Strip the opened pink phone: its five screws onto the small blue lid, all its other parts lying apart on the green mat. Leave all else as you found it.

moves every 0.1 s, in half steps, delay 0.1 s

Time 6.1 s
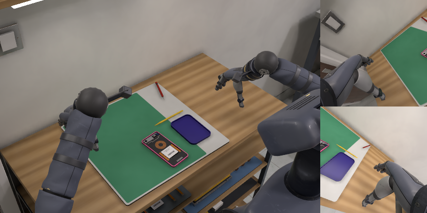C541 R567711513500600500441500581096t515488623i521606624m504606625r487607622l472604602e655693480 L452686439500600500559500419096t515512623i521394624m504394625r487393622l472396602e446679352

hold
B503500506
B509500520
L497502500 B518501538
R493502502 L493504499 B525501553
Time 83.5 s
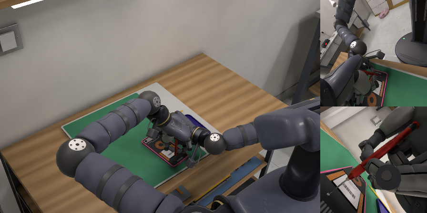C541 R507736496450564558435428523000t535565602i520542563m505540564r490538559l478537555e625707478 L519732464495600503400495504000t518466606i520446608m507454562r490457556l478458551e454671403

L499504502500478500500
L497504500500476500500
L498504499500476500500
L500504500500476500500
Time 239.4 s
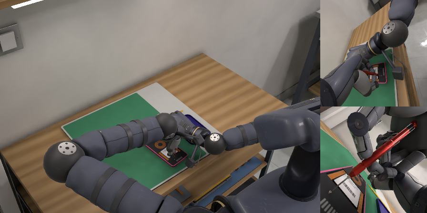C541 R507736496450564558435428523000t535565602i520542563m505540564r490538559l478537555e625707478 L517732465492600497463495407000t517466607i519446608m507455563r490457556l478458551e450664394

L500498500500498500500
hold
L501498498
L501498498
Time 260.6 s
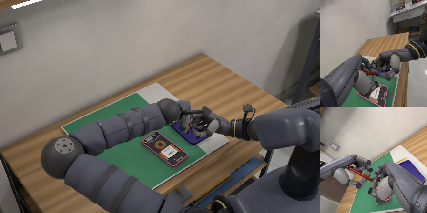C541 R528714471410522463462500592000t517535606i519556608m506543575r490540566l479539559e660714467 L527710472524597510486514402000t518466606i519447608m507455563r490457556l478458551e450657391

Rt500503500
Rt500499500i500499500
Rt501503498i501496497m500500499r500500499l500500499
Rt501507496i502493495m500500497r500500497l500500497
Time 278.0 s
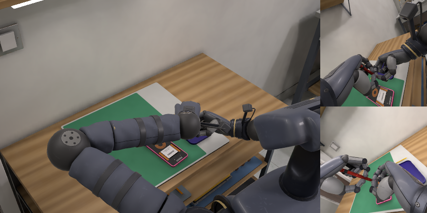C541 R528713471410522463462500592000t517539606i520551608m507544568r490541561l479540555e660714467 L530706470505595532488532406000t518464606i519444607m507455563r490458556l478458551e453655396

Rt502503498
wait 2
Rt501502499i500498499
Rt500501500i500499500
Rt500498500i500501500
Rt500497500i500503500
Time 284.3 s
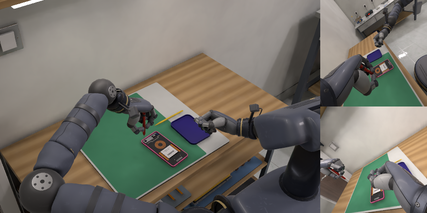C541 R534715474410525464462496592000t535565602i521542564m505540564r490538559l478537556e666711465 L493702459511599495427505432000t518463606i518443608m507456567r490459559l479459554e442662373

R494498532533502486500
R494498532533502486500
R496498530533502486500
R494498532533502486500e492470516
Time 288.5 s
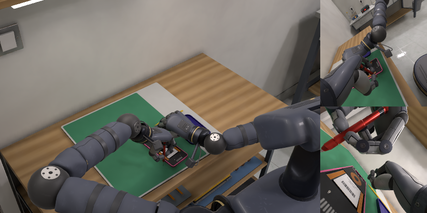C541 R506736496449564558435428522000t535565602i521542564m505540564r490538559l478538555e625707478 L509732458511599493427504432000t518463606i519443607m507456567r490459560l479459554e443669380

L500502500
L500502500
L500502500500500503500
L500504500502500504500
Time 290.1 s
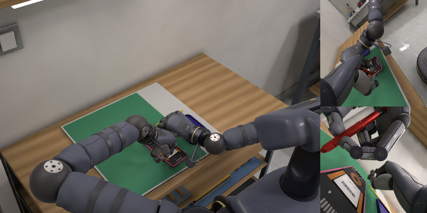C541 R507736496449564558435428522000t535565602i521542564m505540564r490538559l478538555e625707478 L509734458498600498427498432000t518463606i519444607m507455563r490457556l478458551e444666382

hold
hold
hold
hold
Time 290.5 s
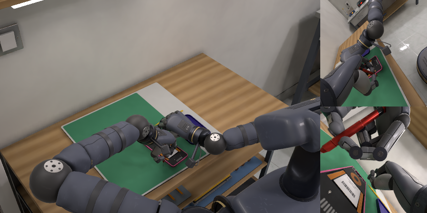C541 R507736496449564558435428522000t535565602i521542564m505540564r490538559l478538555e625707478 L509734458498600498427497432000t518463606i519444607m507455563r490457556l478458551e444666382

hold
hold
hold
hold
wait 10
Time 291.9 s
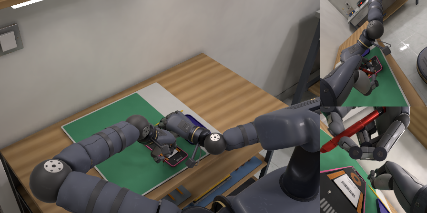C541 R507736496449564558435428522000t535565602i521542564m505540564r490538559l478538555e625707478 L509734458498600498427497432000t518463606i519443607m507455563r490457556l478458551e444666382

hold
hold
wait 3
Lt500495498i501504498m500499499
Lt499496498i500503498
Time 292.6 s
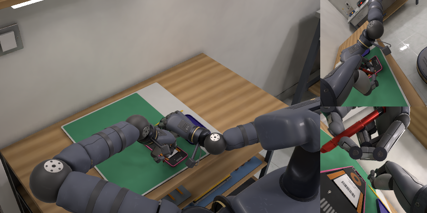C541 R507736496449564558435428522000t535565602i521542564m505540564r490538559l478538555e625707478 L509734458498600498427497432000t518463606i519443607m507455563r490457556l478458551e444666382

Lt499497499i500503499m500500501l501500501
Lr500500501l501501501
L497510500502500501500i500502499m500501502r500501502l501501502
L496510502m500501502
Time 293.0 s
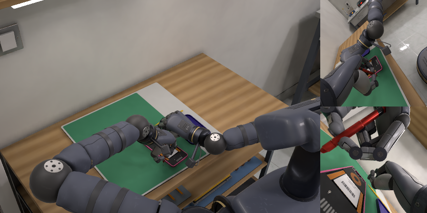C541 R507736496449564558435428522000t535565602i521542564m505540564r490538559l478538555e625707478 L509734458498600498427497432000t518463606i519443607m507455564r490457557l479459552e444666382

L496510502500500503500m500500503r500501502
Lt499498499l500500501
L496510502502500501500m500500502
L496508502502500501500m500500502r500500501
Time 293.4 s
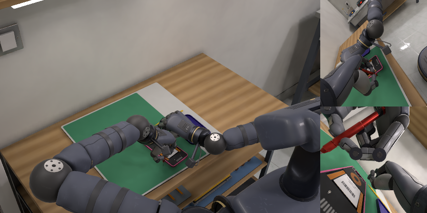C541 R507736496449564558435428522000t535565602i521542564m505540564r490538559l478538555e625707478 L508734458497600499427497432000t518464606i519443607m506456566r490458559l478459553e444666383

hold
L499508502l501501501
hold
hold
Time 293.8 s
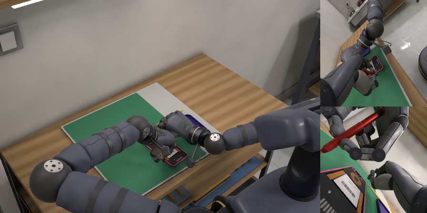C541 R507736496449564558435428522000t535565602i521542564m505540564r490538559l478538555e625707478 L508734459496600500427497432000t518464606i519443607m506456567r490458560l479460554e444666382

hold
hold
L497508500500500503500e503494505
L497508500501500506500
L498508499501500506500
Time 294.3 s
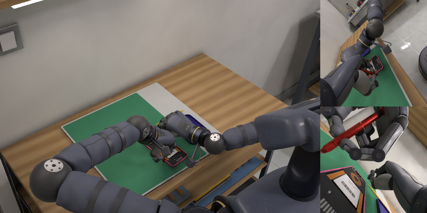C541 R507736496449564558435428522000t535565602i521542564m505540564r490538559l478538555e625707478 L508734459496600500427497432000t518464606i519443607m506456567r490458560l479460554e445665383

hold
L497508500500500503500
L497508500501500506500
hold
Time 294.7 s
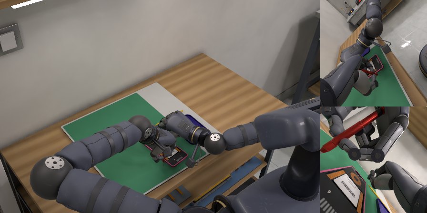C541 R507736496449564558435428522000t535565602i521542564m505540564r490538559l478538555e625707478 L508734459493600501427495432000t517464606i519443607m506456567r490458560l479460554e445664383

hold
hold
hold
hold
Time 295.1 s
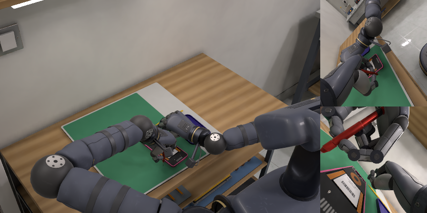C541 R507736496449564558435428522000t535565602i521542564m505540564r490538559l478538555e625707478 L508734459491600501427494432000t517464606i519443607m506456567r490458560l479460554e445663384

hold
Lt501495498i501504499
Lt501493497i501505498m500500499r500500498l500499499
Lm500499497r500499497l500499498
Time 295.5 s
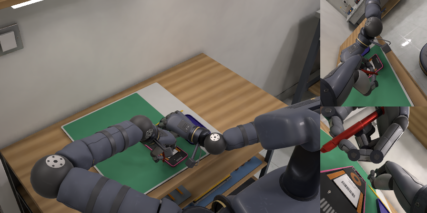C541 R507736496449564558435428522000t535565602i521542564m505540564r490538559l478538555e625707478 L508734459491600501427494432000t517463606i519443607m506456567r490458560l479460554e445663384

Lm500500497
L498506499497500497500r500499498l500499498
L500506497495500496500m500499498r500499498
L500506497494500498500
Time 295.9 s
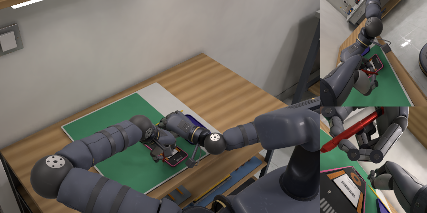C541 R507736496449564558435428522000t535565602i521542564m505540564r490538559l478538555e625707478 L508734459492600500427494432000t517463606i519443607m506456564r490457557l478459552e445664383

L501504498494500498500
L501504498493500496500
L501504498493500496500
L501502498495500496500
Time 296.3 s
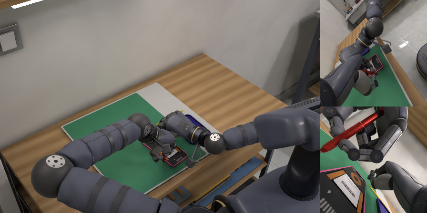C541 R507736496449564558435428522000t535565602i521542564m505540564r490538559l478538555e625707478 L508734459494600496427493432000t517463606i519443607m506455563r490457556l478458551e445664384

L503502497495500496500
L501500498
L501498498
Lt501495498m500500499
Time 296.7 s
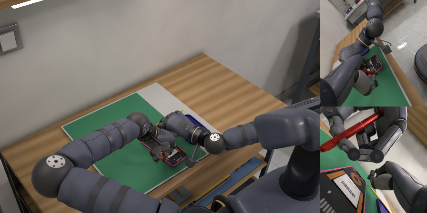C541 R506736496449564558435428522000t535565602i521542564m505540564r490538559l478538555e625707478 L508734458496600494427493433000t517463606i519443607m506455563r490457556l478458551e445665385

L501496498t501496498i501504498
L500492500
L500490500
L500488500
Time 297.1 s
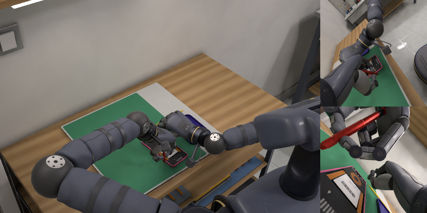C541 R506736496449564558435428522000t535565602i521542564m505540564r490538559l478538555e625707478 L508733458496600494427493433000t517463606i519443607m506455563r490457556l478458551e445664384

L500486500
L500488500
L500492500
hold
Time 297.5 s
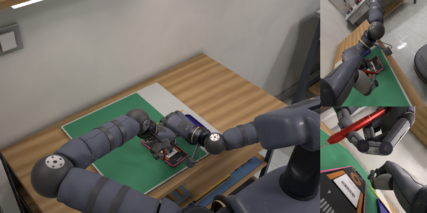C541 R506736496449564558435428522000t535565602i521542564m505540564r490538559l478538555e625707478 L508731458496600494427493433000t518463606i519443607m506455563r490457556l478458551e445664384

hold
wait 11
L501504498502500504500
L503508497505500507500t501496498i500503499m500501501r500501501
L505510497508500506500t501497498i500502499m500501502r500501502l501501501
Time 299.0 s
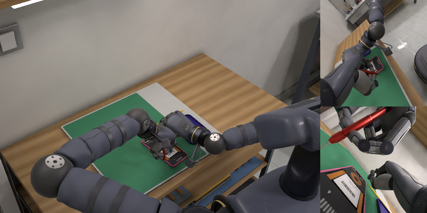C541 R506736496449564558435428522000t535565602i521542564m505540564r490538559l478538555e625707478 L508731458495600494427492432000t518463606i519443607m506455563r490457556l478458551e445663384

L504512495508500506500m500501503l501501502e503490500
L501510498t500497499m500500503r500501502
L500508500m500500503r500501502l500500502
L500508500i500502499
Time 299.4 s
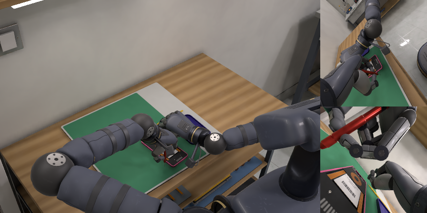C541 R506736496449564558435428522000t535565602i521542564m505540564r490538559l478538555e625707478 L509733458491600499427492432000t518463606i519443608m506456565r490458558l479459553e446662384

L500508500
L498506499
L498508499
hold
